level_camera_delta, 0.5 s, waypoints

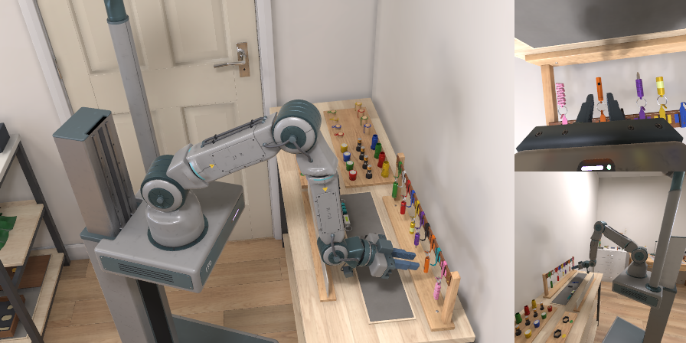R 322 1110 988, 93 36 7, -6 -3 100, 24. Base. Camera 1218, -5 62 78, 100 7 0

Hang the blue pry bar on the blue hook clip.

R468500527570537534503 B500500500
